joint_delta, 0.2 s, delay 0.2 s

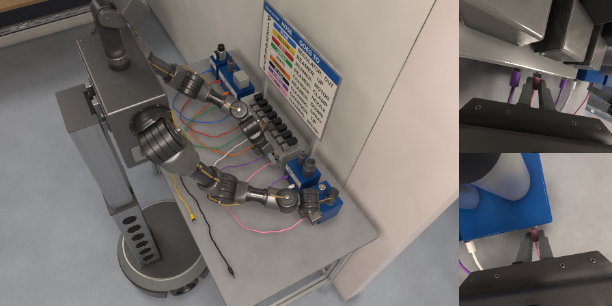R joints 22 2 40 75 -10 -84 -29, 545 -457 57, 28 8 -96, 0 -100 -8, 14. L joints 40 -8 -65 51 -29 -33 102, 543 -160 57, 32 -49 -81, 1 -85 52, 14. Torso joints 936. Base. Camera -48 -907 1437, 26 52 -82, 89 -45 0

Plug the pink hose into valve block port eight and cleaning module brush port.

R519511486460506524505486 L519480507435505536482487 B500500500
